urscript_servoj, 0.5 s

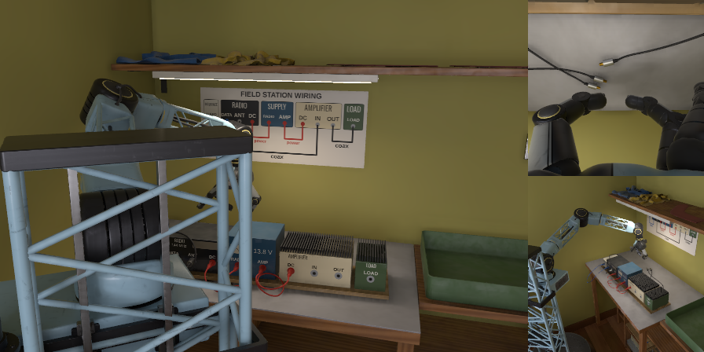R joints 1 70 -67 79 -107 -66 56, 760 -477 128, 17 -7 -98, 64 77 6, 29, tips 0 -27 158, 30 124 157, 0 25 160, -30 124 157. Torso joints 540. Base. Camera -719 98 636, 88 -40 -24, -41 -91 1
servoj([0.0170, 1.2163, -1.1674, 1.3709, -1.8636, -1.1591, 0.9729])
rq_move(207)
set_thumb([0.000, -0.027, 0.158])
set_index([0.030, 0.124, 0.157])
set_middle([0.000, 0.025, 0.160])
set_ring([-0.030, 0.124, 0.157])
set_torso([0.540])
set_base([0.000, 0.000, 0.0000])

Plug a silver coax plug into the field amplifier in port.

servoj([-0.0900, 1.3360, -1.2833, 1.4110, -1.8532, -1.0869, 1.7453])
set_base([0.000, 0.000, -0.0002])
